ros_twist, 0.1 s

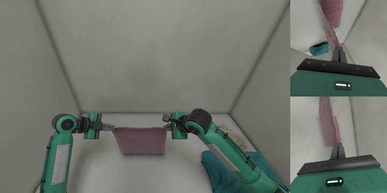R 552 -105 1145, 52 38 -77, 83 0 56, 3. L 554 167 1143, 41 -67 -62, 83 0 56, 3. Base. Head 0 35. Camera 143 0 1628, 81 0 -58, 0 -100 0

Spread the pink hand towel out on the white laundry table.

right_twist: {linear: {x: -0.132, y: 0.000, z: -0.134}, angular: {x: 0.00, y: 0.13, z: -0.01}}
right_gripper: {position: 0.000}
left_twist: {linear: {x: -0.142, y: 0.000, z: -0.127}, angular: {x: 0.00, y: 0.14, z: 0.03}}
left_gripper: {position: 0.000}
cmd_vel: {linear: {x: 0.000, y: 0.000}, angular: {z: 0.00}}
head: {pan: 0.00, tilt: 0.00}
